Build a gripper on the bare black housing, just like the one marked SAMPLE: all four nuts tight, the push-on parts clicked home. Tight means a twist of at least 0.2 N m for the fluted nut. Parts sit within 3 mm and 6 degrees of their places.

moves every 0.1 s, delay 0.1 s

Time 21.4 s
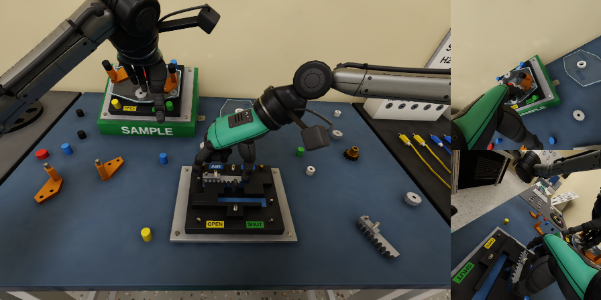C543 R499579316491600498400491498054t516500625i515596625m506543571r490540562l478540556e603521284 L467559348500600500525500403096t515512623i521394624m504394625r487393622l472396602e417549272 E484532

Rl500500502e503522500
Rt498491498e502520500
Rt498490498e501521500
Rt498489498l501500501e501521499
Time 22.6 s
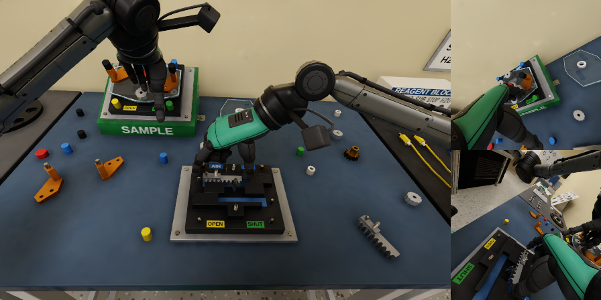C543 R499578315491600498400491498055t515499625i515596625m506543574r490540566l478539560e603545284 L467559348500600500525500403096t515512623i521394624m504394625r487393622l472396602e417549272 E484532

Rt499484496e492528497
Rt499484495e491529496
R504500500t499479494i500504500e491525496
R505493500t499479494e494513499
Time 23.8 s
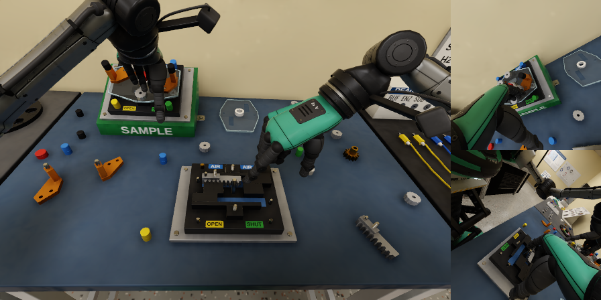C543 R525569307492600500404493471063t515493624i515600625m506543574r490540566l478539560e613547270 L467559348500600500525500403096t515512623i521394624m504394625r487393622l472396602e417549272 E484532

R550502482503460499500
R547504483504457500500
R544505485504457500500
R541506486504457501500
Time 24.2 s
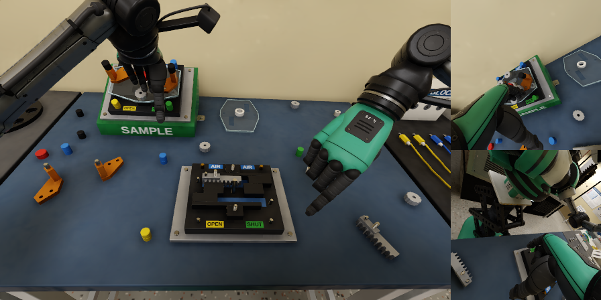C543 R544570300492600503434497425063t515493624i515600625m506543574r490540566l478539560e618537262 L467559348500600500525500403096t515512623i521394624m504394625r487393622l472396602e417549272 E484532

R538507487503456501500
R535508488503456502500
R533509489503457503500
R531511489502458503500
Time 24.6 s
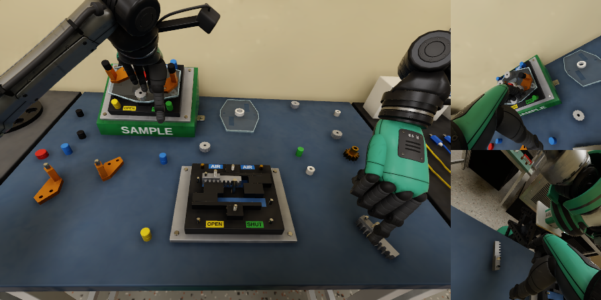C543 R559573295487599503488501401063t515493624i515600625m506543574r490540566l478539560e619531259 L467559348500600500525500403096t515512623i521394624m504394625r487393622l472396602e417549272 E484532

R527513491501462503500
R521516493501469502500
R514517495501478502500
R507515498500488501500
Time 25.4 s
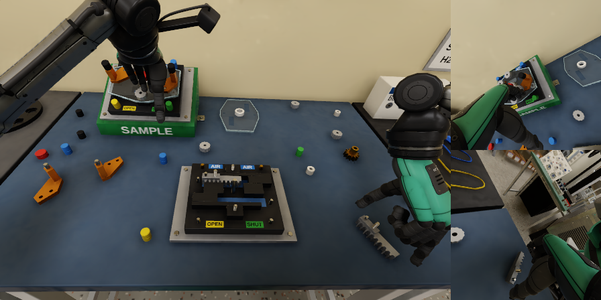C543 R570583291482598496542505409063t515493624i515600625m506543574r490540566l478539560e620521255 L467559348500600500525500403096t515512623i521394624m504394625r487393622l472396602e417549272 E484532

R499507500t500503500
R499514500t500509500i500495500
R500514500t500512500i500490500
R500509500t500506500i500490499
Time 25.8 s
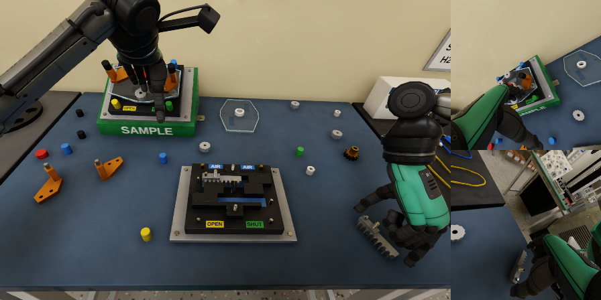C543 R570586291482598496541504409055t516499624i515596626m506543574r490540566l478539560e620522256 L467559348500600500525500403096t515512623i521394624m504394625r487393622l472396602e417549272 E484532

Ri500501500
Rt500507500i500498501l500501499
R500500500t500516500i500488502m500500497r500500497l501500497
R500500500t501523499i501479501l501500497
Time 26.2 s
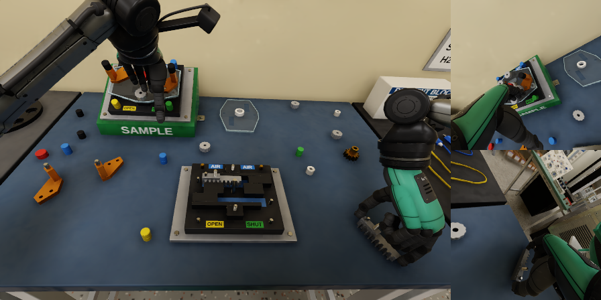C543 R570588291482598497541504409048t515505624i515593626m506543574r490540566l478539559e620523256 L467559348500600500525500403096t515512623i521394624m504394625r487393622l472396602e417549272 E484532

Rm500500497r500500497l501501497
Rt501522498i502478499m500500497r500500497l501501497
Rm500500497
Rm500500497r500500497l500500498
R500500500m500500497r500501497l500500498
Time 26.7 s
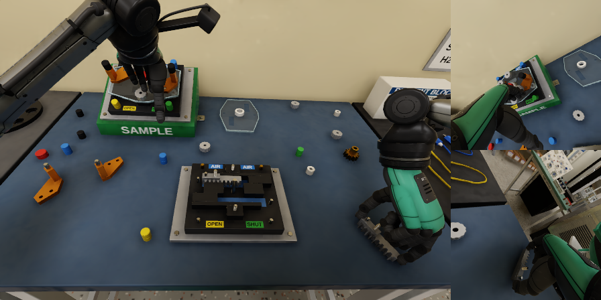C543 R570588291482598496541504409046t515506624i516592626m506543568r490540561l479540555e620523256 L467559348500600500525500403096t515512623i521394624m504394625r487393622l472396602e417549272 E484532

R500501500
Rm500500497r500501497l500501498
Lm501500500
hold
Rm500501498r500501499l500501499
R499496500
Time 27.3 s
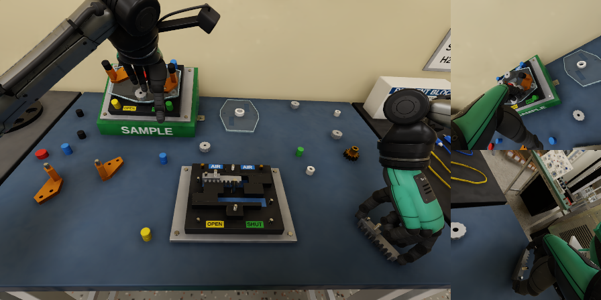C543 R570588291482598497541504409046t515506624i516592626m506543564r490541557l478541552e620523256 L467559348500600500525500403096t515512623i521394624m504394625r487393622l472396602e417549272 E484532

R498489500500501500500 Lm499500500
R490479502500510501500
R477471504500523501500
R465469506500534501500 Lm500499500
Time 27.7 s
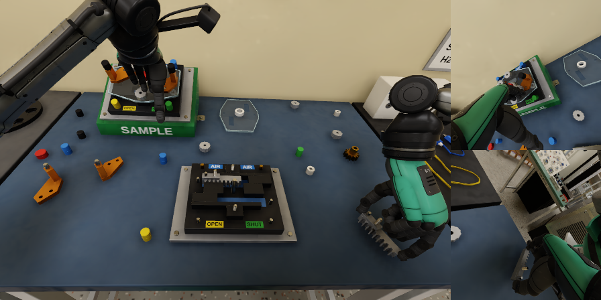C543 R567582292481598498533505406046t515506624i516592626m506544563r490542556l478542551e620523256 L467559348500600500525500403096t515512623i521394624m504394625r487393622l472396602e417549272 E484532

R458474506500540502500
R455479507500544502500
R453483508500546503500
R452486509501546503500
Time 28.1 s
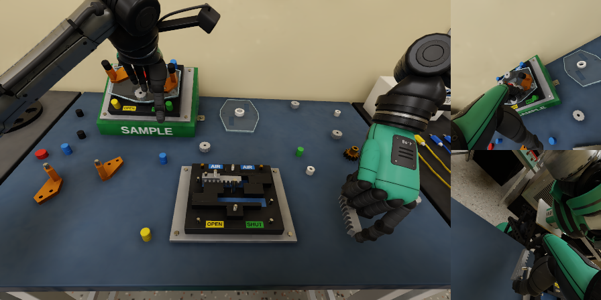C543 R550572295483598509477505403046t515506624i516592626m506544563r490542556l478542551e620530259 L467559348500600500525500403096t515512623i521394624m504394626r487393622l472396602e417549272 E484532

R452488509501545503500
R451491508501545502500
R451493509502546502500
R452496509503545502500t502522499i500478500m500501500r499501499e490524517
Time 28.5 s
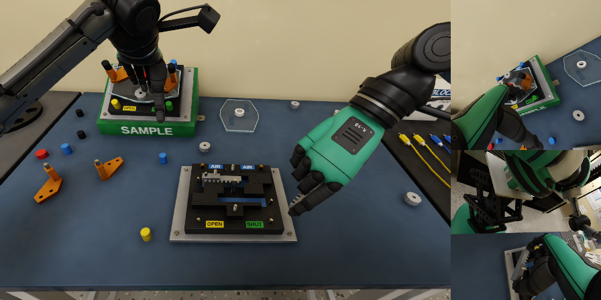C543 R531568299490598519423505436046t515506624i516592626m506544563r490542556l478542551e619534261 L467559348500600500525500403096t515512623i521394624m504394626r487393622l472396602e417549272 E484532

R453499509503544502500e483529525
R458504508502539502500
R467511506502530502500
R479515504502519501500
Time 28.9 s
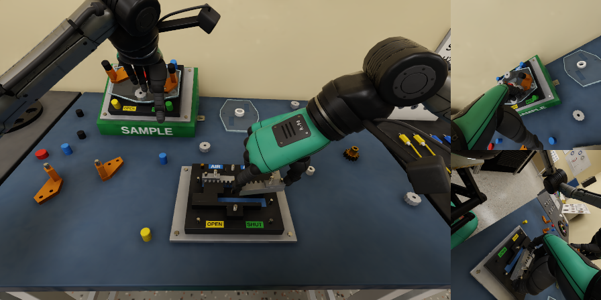C543 R514569303502597523401505488047t516507625i515592626m506545563r490543556l478542551e613546271 L467559348500600500525500403096t515512623i521394624m504394626r487393622l472396602e417549272 E484532

R490515501502509501500
R498511500
hold
R500501500 Lm501500499
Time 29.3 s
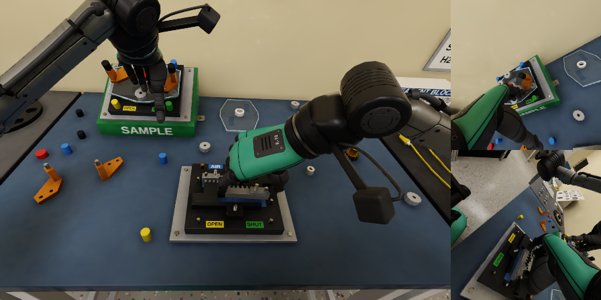C543 R511574303504597524400504500047t516507625i515592626m506545563r490543556l478542551e610551273 L467559348500600500525500403096t515512623i521394624m504394626r487393622l472396602e417549272 E484532

Lm501500500
hold
R500499498501497501500t500521498
R501498497503493504500 Lm500499500
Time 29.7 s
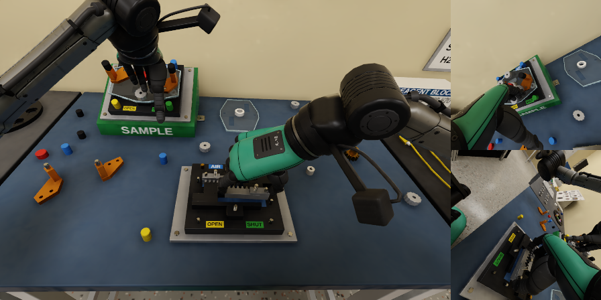C543 R510574303504597524400504500047t516507625i515592626m506545563r490543556l478542551e610551273 L467559348500600500525500403096t515512623i521394624m504394626r487393622l472396602e417549272 E484532

R501497497504493505500
hold
hold
hold
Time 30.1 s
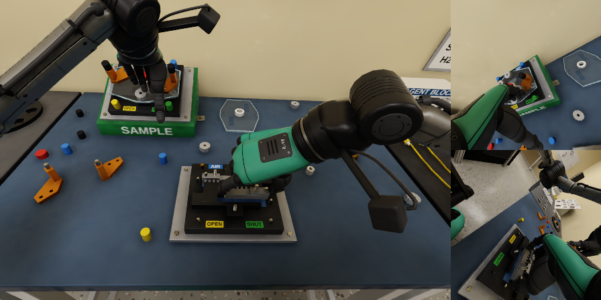C543 R510574303497596528400499493047t516507625i515592626m506545563r490543556l478542551e613547269 L467559348500600500525500403096t515512623i521394624m504394626r487393622l472396602e417549272 E484532

R499502501498502498500
R500505502496504496500t499521498
R500506502497503496500
R500505501
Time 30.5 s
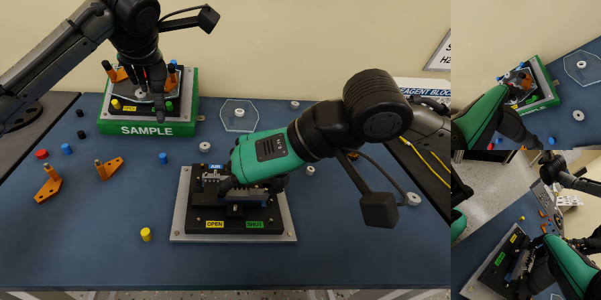C543 R511575303502597524400503496047t516507625i515592626m506545563r490543556l478542551e611550271 L467559348500600500525500403096t515512623i521394624m504394626r487393622l472396602e417549272 E484532

R500502498
R500501497
R500501499498500500500
R500503501495500500500
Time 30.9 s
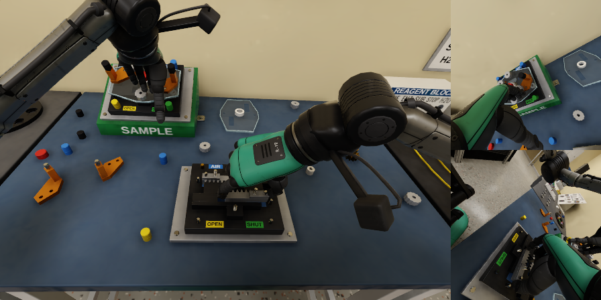C543 R511577303503597524400504496047t515507625i514592626m506545563r490543556l478542551e611550272 L467559348500600500525500403096t515512623i521394624m504394626r487393622l472396602e417549272 E484532

R500503502493500500500
R500504503494500500500
R500504502496500500500
R500503502
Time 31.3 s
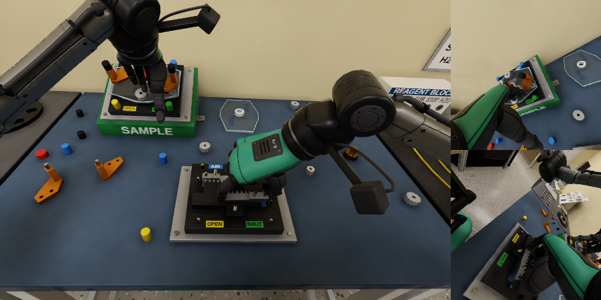C543 R511578303503599516400503496047t515507624i515592626m506545563r490543556l478542551e609552273 L467559348500600500525500403096t515512623i521394624m504393625r487393622l472396602e417549272 E484532

hold
R500501501
Rt499516499i501483500
Rt500505500i501494501
R500501501500499500500t500499500i500501500
Rt500499500i500501500
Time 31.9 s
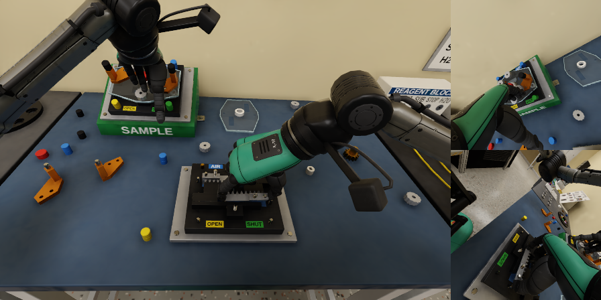C543 R510578303503599515400503496047t516506624i515592626m506545563r490543556l478542551e609552273 L467559348500600500525500403096t515512623i521394624m504393625r487393622l472396602e417549272 E484532

Rt499498500i499502500
Rt500498500i500502500
Rt500496500i500504500
Rt500497500i500503500
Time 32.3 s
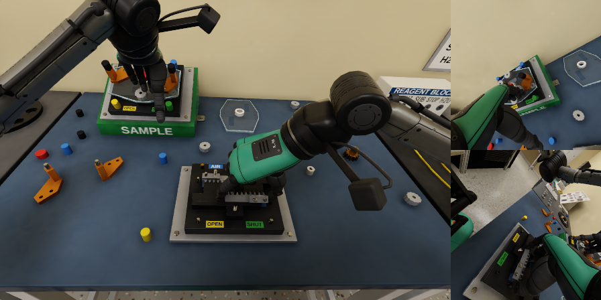C543 R511578303502599515400503495051t516503624i515595626m506545563r490543556l478542551e609553273 L467559348500600500525500403096t515512623i521394624m504394626r487393622l472396602e417549272 E484532

Rt499503500i500499500m500498512r500497510l501497509
R500501498503500503500i500493499
R500502497505501505500i501499500m500499509l501498507
Rt501510500i501493501m500501500r500501501l500501500 Lm500499499
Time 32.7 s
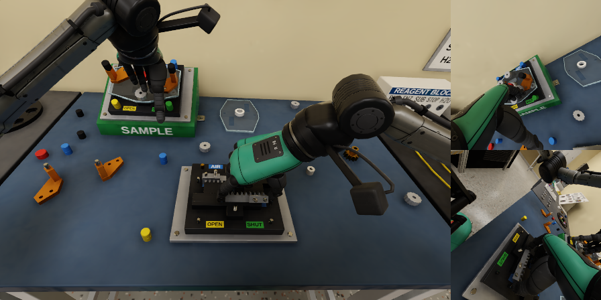C543 R510579303500598518400501495048t515504624i515592626m506543573r490540565l479539559e610552272 L467559348500600500525500403096t515512623i521394624m504394626r487393622l472396602e417549272 E484532

Rt501519500i501484502m500500497r500500497l501500497
Rt502522499i501479501m500500497l501500497
R499500500500500500500t502523499i501480500m500500497r500500497l501500497
Rt502523498m500500497r500500497 Lm500500501
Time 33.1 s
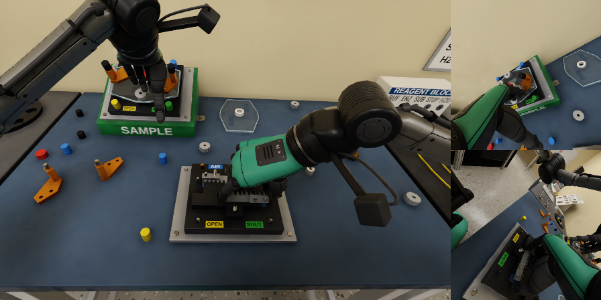C543 R510579303498598520400499496047t514505625i515591627m506543571r490540562l479539557e612550270 L467559348500600500525500403096t515512623i521394624m504394625r487393622l472396602e417549272 E484532

Rm500500497l500500498
Rt502524498m500500497r500501497l500500498
hold
Rm500500497r500501497l500501498 Lm500499500
hold
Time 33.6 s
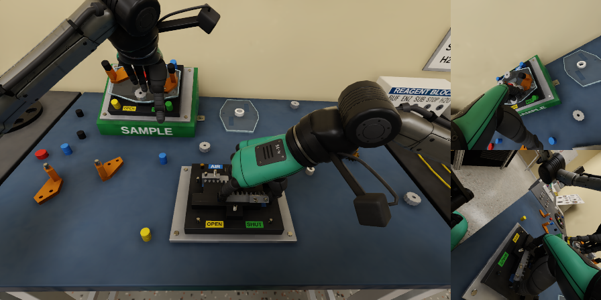C543 R510579303498598520400499496047t515505624i515590626m506544566r490541558l479540553e612550270 L467559348500600500525500403096t515512623i521394624m504394626r487393622l472396602e417549272 E484532

hold
R500498502494501500500m500501498r500501499l500501499
R499496504488501499500 Lm500499499
R499495504483500499500
R499494504482500499500t502522499m500501499r500501499l500501499
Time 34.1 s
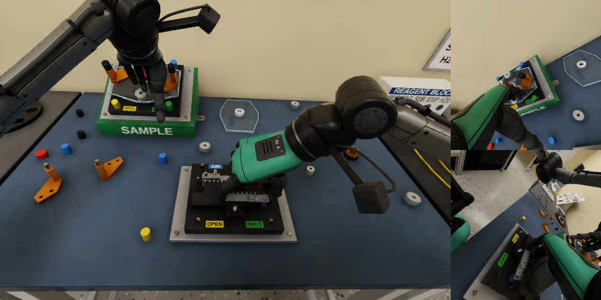C543 R511578303499599512400499497046t515506624i515591626m506544563r490542557l478541552e610552272 L467559348500600500525500403096t515512623i521394624m504393626r487393622l472396602e417549272 E484532

R500495503482500499500
R499496503482500499500
R499497504482500499500
R499498504483500500500
